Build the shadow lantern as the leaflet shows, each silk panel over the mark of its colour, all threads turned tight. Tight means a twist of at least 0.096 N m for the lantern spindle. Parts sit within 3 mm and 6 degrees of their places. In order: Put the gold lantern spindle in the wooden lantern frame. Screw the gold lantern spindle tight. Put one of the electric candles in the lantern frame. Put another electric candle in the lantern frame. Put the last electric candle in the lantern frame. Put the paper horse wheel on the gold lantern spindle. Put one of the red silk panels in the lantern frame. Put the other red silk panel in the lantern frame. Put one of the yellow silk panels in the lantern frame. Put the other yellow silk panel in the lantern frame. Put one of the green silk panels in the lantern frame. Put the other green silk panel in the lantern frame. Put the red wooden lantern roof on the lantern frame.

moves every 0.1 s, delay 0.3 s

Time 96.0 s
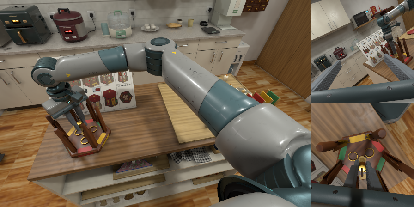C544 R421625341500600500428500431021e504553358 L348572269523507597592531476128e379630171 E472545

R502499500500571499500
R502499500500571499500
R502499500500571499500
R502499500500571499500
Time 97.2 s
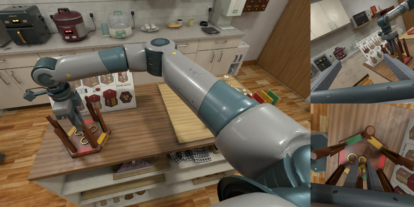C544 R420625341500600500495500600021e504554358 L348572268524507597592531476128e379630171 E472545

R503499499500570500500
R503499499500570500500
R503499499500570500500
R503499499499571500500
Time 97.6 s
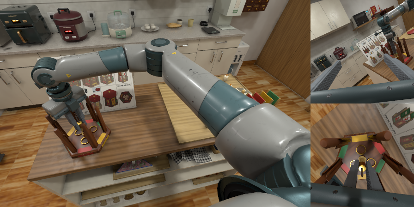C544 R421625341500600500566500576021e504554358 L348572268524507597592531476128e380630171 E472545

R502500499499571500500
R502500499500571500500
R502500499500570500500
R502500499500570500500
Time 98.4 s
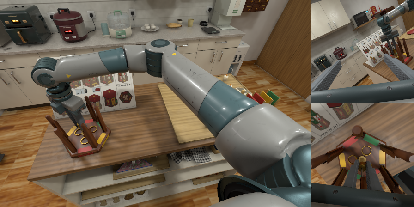C544 R421625341500600501579500439021e504554358 L348572268523507597592531476128e379630171 E472545

hold
hold
hold
R502499499500500500511
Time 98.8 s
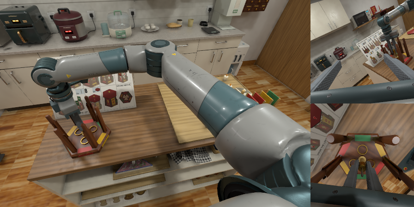C544 R421625341500600500561500421021e504555358 L348572268523507597592531476128e379630171 E472545

hold
hold
R501499499
R501499499500496500500
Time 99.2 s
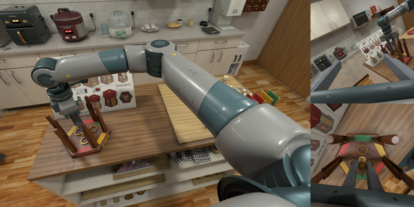C544 R421625341500600500561500421032e504555358 L348572268523507597592531476128e379630171 E472545

R501499499500479500500
R501499500500458500500
R501499500500442500500
R501499500500434501500
R501499499500431501500
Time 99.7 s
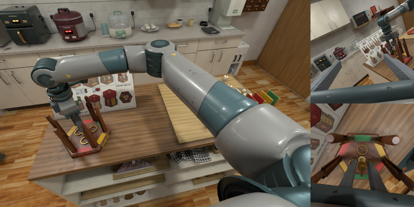C544 R421625341501600500569500427032e504555358 L348572268523507597592531476128e379630171 E472545

R501499499500430500500
R501499499500429500500
R501499500500429500500
R502499500500429500500
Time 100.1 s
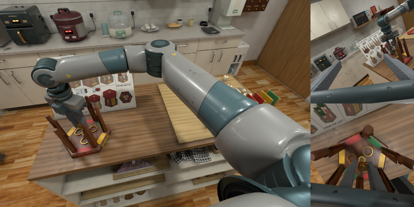C544 R421625341500600500599500489032e504555358 L348572268523507597592531476128e379630171 E472545

R502499500500430500500
R502499500500430500500
R501499500500430500500
R501499499500429500500
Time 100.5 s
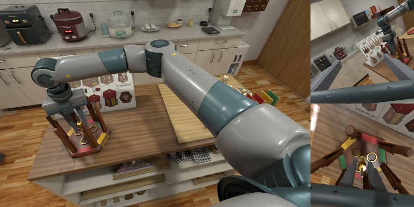C544 R421625341500600500579499561032e504554358 L348572268523507597592531476128e379630171 E472545

R501499499499429500500
R502499499499429500500
R502499500499430500500
R502499500500430501500
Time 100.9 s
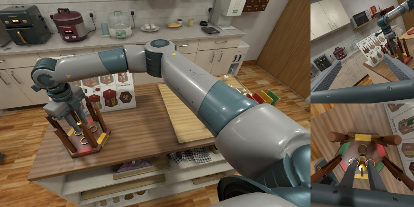C544 R421625341501600500516500599032e504554358 L348572268523507597592531476128e379630171 E472545

R501499500500430501500
R501499499500429500500
R501499499500429500500
R501499499500429500500
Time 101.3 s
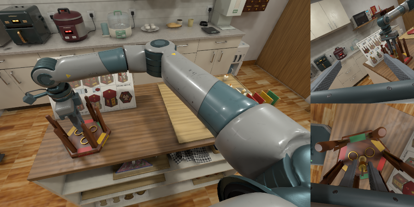C544 R421625341501600500443500582032e504554358 L348572268523507597592531476128e379630171 E472545

R501499500500430500500
R502499500500430500500
R502499500500430500500
R502499500500429500500
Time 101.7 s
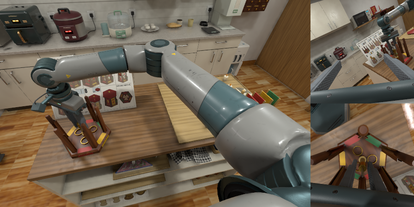C544 R421625341501600500402501520032e504554358 L348572268523507597592531476128e379630171 E472545

R501499500500429500500
R501499500500429500500
R501499499500433500500
R501499499500451500500
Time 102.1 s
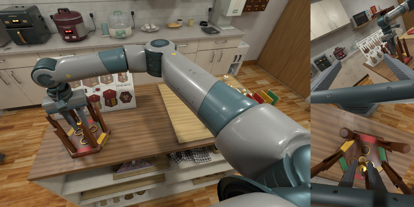C544 R421625341501600500415501447032e504554358 L348572268523507597592531476128e379630171 E472545

R502499499500471500500
hold
hold
hold
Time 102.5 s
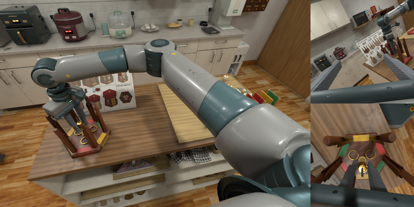C544 R421625341501600500466500406032e504554358 L348572268523507597592531476128e379630171 E472545

hold
R501499500500500500484
hold
hold
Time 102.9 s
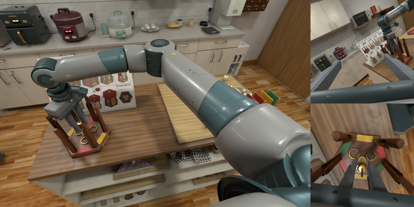C544 R421625341501600500472500404032e504554358 L348572268523507597592531476128e379630171 E472545

hold
R501499500500504501494
R501499500500522501500
R501499500500542501500
R501499500500558500500
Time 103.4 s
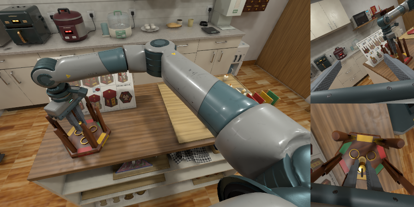C544 R421625341501600500472500404021e504554358 L348572269523507597592531476128e379630171 E472545

R501499500501566500500
R501499500501569500500e498496499
R501499500501570500500
R502499500501571500500
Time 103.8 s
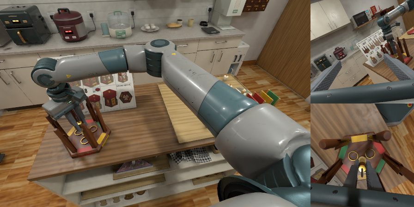C544 R421625341501600500435501424021e504554358 L348572269523507597592531476128e379630171 E472545

R502499501501571500500
R502499501501571500500
R502499501501570500500
R502499501501570500500
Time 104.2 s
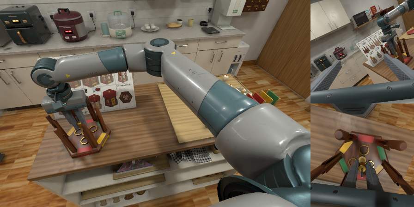C544 R420625341501600500401501490021e504553358 L348572269523507597592531476128e379630171 E472545

R503499501501570499500
R503499500501571499500
R503499500501571499500
R503499500501571499500
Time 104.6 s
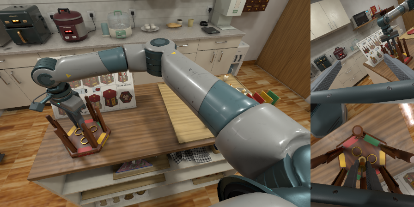C544 R420625341500600500421500561021e504554358 L348572269523507597592531476128e379630171 E472545

R503499500500571499500
R503499500500571499500
R504499499500570499500
R504499499500570499500
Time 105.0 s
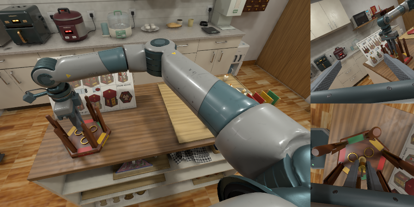C544 R420625341500600500485500599021e504554358 L348572268524507597592531476128e379630171 E472545

R503499499500570499500
R503499499500571499500
R503499499500571499500
R503499498500571499500
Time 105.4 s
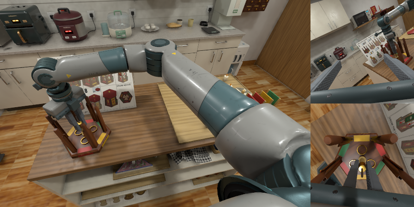C544 R420625341500600500558500582021e504554358 L348572268524507597592531476128e379630171 E472545

R503499498500570499500
R503499498500570499500
R502499498499570500500
R502499498500570500500
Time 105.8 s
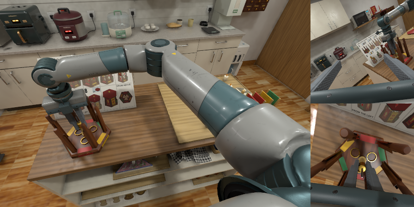C544 R420625341500600500598500519021e504554358 L348572268523507597592531476128e379630171 E472545

R502499498500567500500
R502499498499550500500
hold
hold
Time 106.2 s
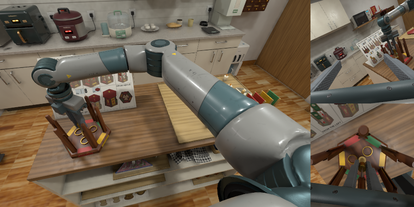C544 R421625341500600501584500446021e504555358 L348572268524507597592531476128e379630171 E472545

hold
hold
hold
R501499499500500500511
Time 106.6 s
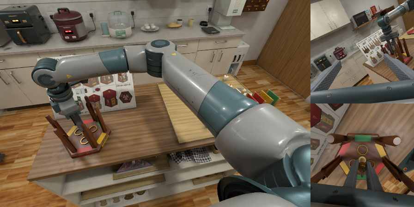C544 R421625341500600501562500421021e504555358 L348572268523507597592531476128e379630171 E472545

hold
hold
hold
R502499499499496500500
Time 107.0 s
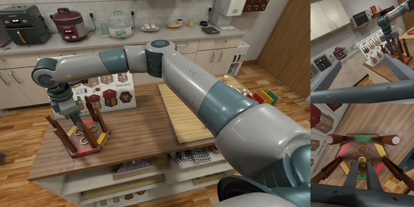C544 R421625341500600501561500421032e504555358 L348572268524507597592531476128e379630171 E472545

R502499499499479500500
R502499499500458500500
R501499500500442500500
R501499500500434500500
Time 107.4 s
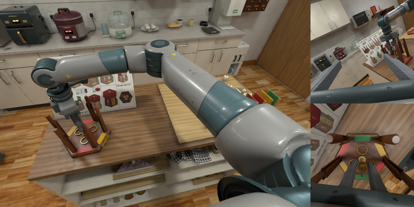C544 R421625341500600500563500422032e504555358 L348572268523507597592531476128e379630171 E472545

R501499500500431500500
R501499500500430500500
R501499499500429500500
R501499499500429500500
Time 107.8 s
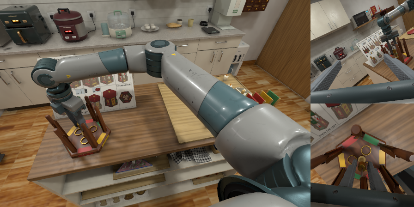C544 R421625341501600500595499470032e504555358 L348572268523507597592531476128e379630171 E472545

R502499499499429500500
R502499500499430500500
R502499500499430500500
R501499500500430501500
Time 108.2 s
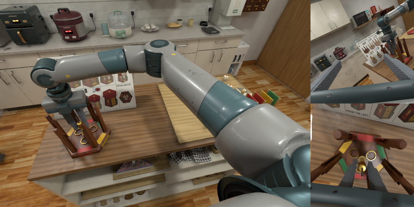C544 R421625341501600500590499545032e503554358 L348572268523507597592531476128e379630171 E472545

R501499499500429501500
R501499499500429501500
R502499500500429500500
R502499500500430500500
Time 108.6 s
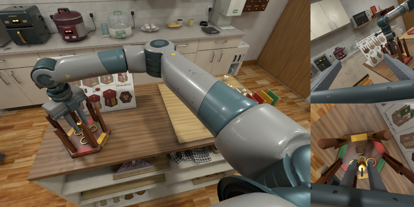C544 R421625341501600500534499594032e504554358 L348572268523507597592531476128e379630171 E472545

R502499500500430500500
R501499500500430500500
R501499500500429500500
R501499500500429500500
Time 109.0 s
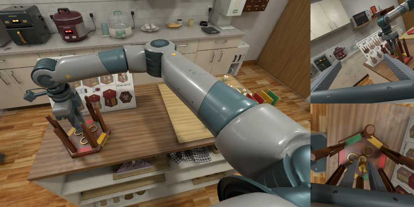C544 R421625341501600501460500592032e504554358 L348572268524507597592531476128e379630171 E472545

R501499499500429500500
R502499499500430500500
R502499499500430499500
R502499500500430499500
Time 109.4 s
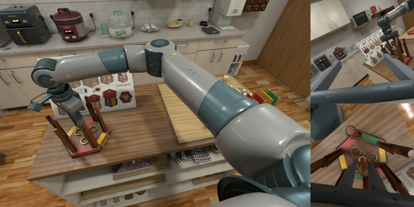C544 R421625341500600501408500538032e504554358 L348572268524507597592531476128e379630171 E472545

R501499500500429500500
R501499500500429500500
R501499499500429500500
R502499499500433500500
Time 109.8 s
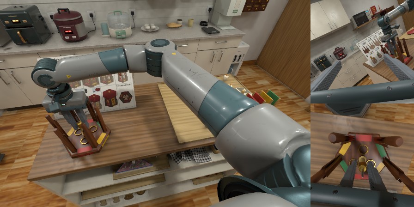C544 R421625341501600501407501464032e504554358 L348572268523507597592531476128e379630171 E472545

R501499499500451500500
R501499500500471500500
R501499500500488500500
hold
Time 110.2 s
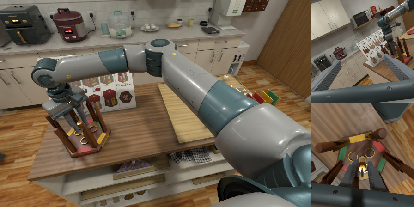C544 R421625341500600501456501410032e504554358 L348572268523507597592531476128e379630171 E472545

hold
hold
R502499499500500500493
hold
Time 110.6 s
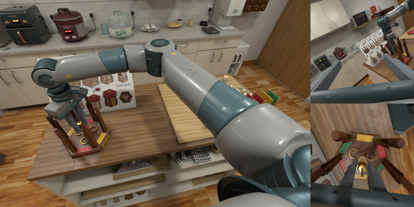C544 R421625341500600500472500404032e504554358 L348572268523507597592531476128e379630171 E472545

R502499499500500500493
hold
R501499500500500500493
hold
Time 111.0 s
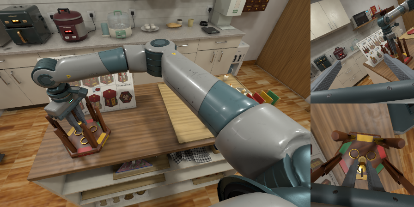C544 R421625341500600500472500404021e504554358 L348572268523507597592531476128e379630171 E472545

R501499500500504500500
R501499500500521500500
R501499500500542500500
R501499500500558500500
R501499500500566500500
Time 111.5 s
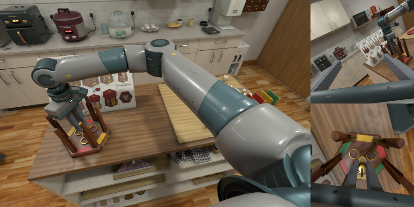C544 R421625341500600500467500406021e504554358 L348572268523507597592531476128e379630171 E472545

R501499500500569500500
R502499500500570500500
R502499500501571500500
R502499500501571500500e498498499
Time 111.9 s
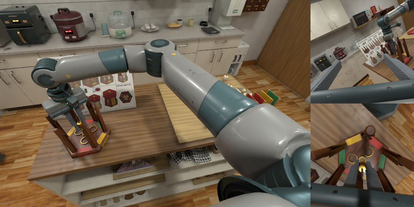C544 R421625341500600500416500445021e504554358 L348572269523507597592531476128e379630171 E472545

R502499500501571500500
R502499500500571500500
R502499500500570500500
R502499500500570500500
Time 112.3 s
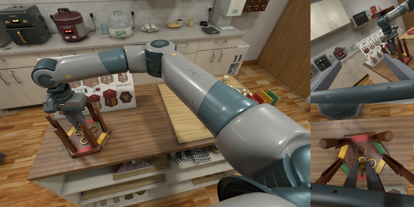C544 R421626341500600500402500518021e504555358 L348572269524507597592531476128e379630171 E472545

R503499500501570500500
R503499500500571500500
R503499500500571500500
R503499500500571499500
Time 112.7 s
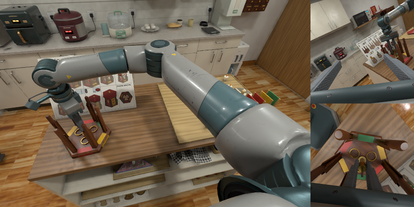C544 R420626341500600500441500581021e504555358 L348572268523507597592531476128e380630171 E472545

R503499500500571499500
R503499499500571499500
R503499499500570499500
R503499499500570499500e498497499
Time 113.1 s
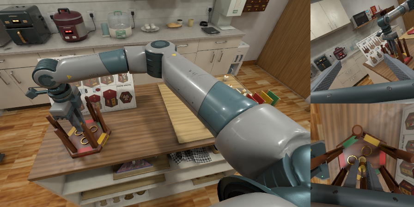C544 R420626341500600500514500599021e504555358 L348572268524507597592531476128e380630171 E472545

R503499499500570499500
R503499499500571499500
R503499499500571500500
R503499499500571500500
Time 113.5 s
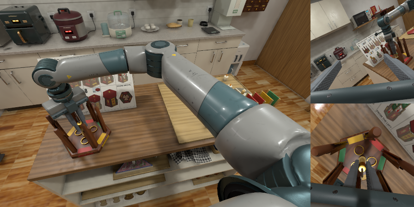C544 R420625341500600500578500562021e504554358 L348572268524507597592531476128e379630171 E472545

R502499499500570500500
R502499499500570500500
R502499499500570500500
R502499499500567500500
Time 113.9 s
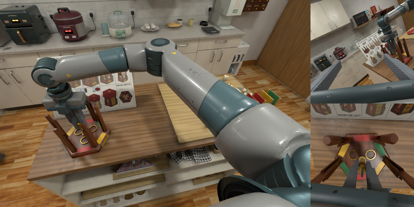C544 R421625341500600500600500491021e504554358 L348571268523507597592531476128e379630171 E472545

R502499499500550500500
R502499499500530500500
hold
hold
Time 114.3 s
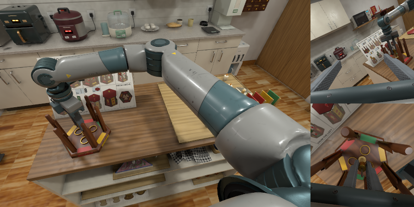C544 R421625341500600500570500429021e504554358 L348571268523507597592531476128e379630171 E472545

hold
hold
R502499499500501500519
hold
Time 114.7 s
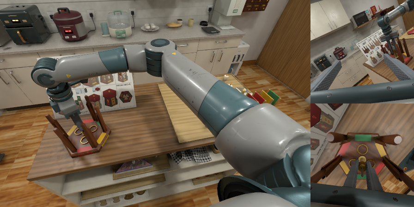C544 R421625341500600500562500421021e504554358 L348571268523507597592531476128e379630171 E472545

hold
hold
R501498500
R501492500
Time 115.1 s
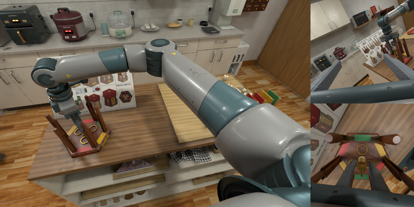C544 R421625341500600500561500421040e504554358 L348571268523507597592531476128e379630171 E472545

R501483500
R501467500
R501453499
R501440499
R503432499
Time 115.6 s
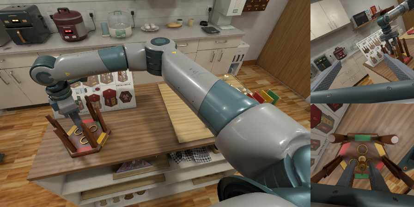C544 R421621341500600500561500421040e504552358 L348571268524507597592531476128e379630171 E472545

R510429500500502499500
R522434501501504498516
R540450504501506497500e527462506
R558471505502505497500e544467512
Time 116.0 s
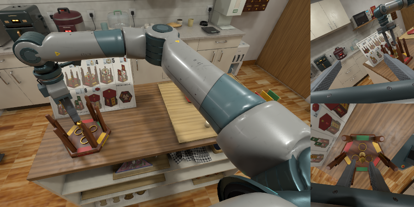C544 R421602341500600501561500421040e504540357 L348571268524507597592531476128e379630171 E472545

R569490507501505497500e557480517
R575504507
R576512507500503498500
R576516506
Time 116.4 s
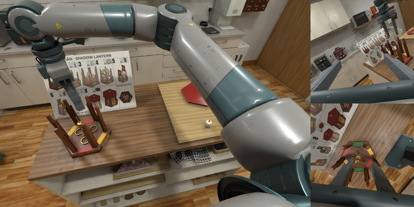C544 R435590343503600503556501417056e516530361 L348572269524507597592531475128e379630171 E472545

R576518506500502498500
R576518506
R576518506500502498500
R576518506
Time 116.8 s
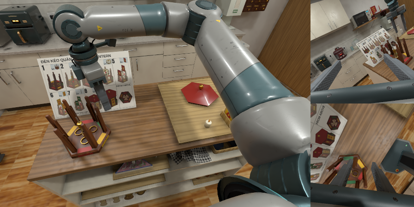C544 R458594345504600503554500416056e537532366 L348572268524507597592531475128e379630171 E472545

R576519506500502498500
R576518506500502499500
R576518507500502499500e575513488
R576517507500502499500
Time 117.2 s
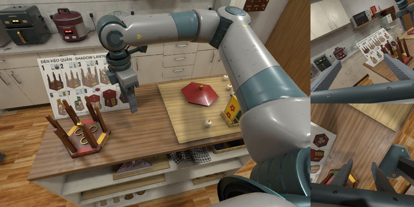C544 R481600347505600503553500415056e560536367 L347572268524507597592531475128e379630171 E472545

R576518506500502498500
R575518506500502498500
R575518506501502498500
R575517506
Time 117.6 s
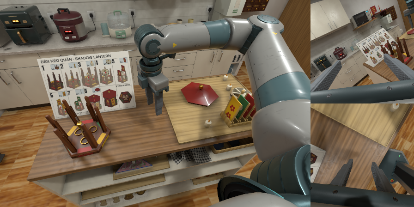C544 R504606350506600503551500414056e584541363 L347572268524507597592531475128e379630171 E472545

R575517506501502499500
R575517506
R575518506500502498500
R573518506501502498500
